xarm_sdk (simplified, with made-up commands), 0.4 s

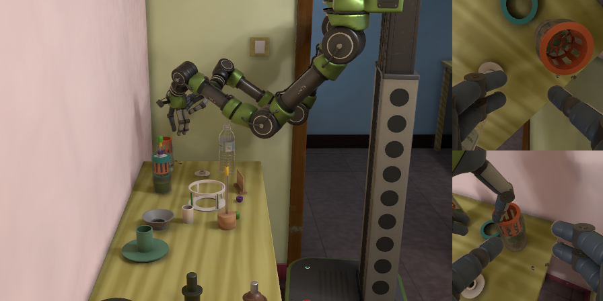R 648 -86 225, 69 46 -56, 55 -83 0, 46, tips 0 -32 145, 12 31 146, -12 31 146. L 669 22 174, -2 1 -100, 67 -74 -2, 39, tips 0 28 146, 12 -28 146, -12 -28 146. Camera 205 2053 823, 13 -93 -33, -99 -14 0
right.set_servo_cartesian([647.7, -85.9, 225.5, 179.8, -56.3, 33.8])
right.set_gripper_position(310)
right.move_thumb(0.0, -32.1, 145.2)
right.move_index(11.5, 30.8, 146.4)
right.move_middle(-11.5, 31.0, 146.5)
left.set_servo_cartesian([669.2, 21.8, 173.9, -178.9, 0.3, 42.0])
left.set_gripper_position(263)
left.move_thumb(0.0, 28.2, 145.7)
left.move_index(11.5, -27.8, 146.4)
left.move_middle(-11.5, -27.9, 146.4)

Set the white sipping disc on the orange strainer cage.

right.set_servo_cartesian([647.9, -85.9, 225.4, 179.7, -56.2, 33.9])
right.set_gripper_position(313)
right.move_thumb(0.0, -31.8, 145.1)
right.move_index(11.5, 30.9, 146.3)
right.move_middle(-11.5, 30.5, 146.3)
left.set_servo_cartesian([589.8, 39.5, 102.5, -179.8, 0.1, 42.0])
left.set_gripper_position(189)
left.move_thumb(0.0, 22.7, 145.5)
left.move_index(11.5, -22.4, 146.4)
left.move_middle(-11.5, -22.6, 146.4)
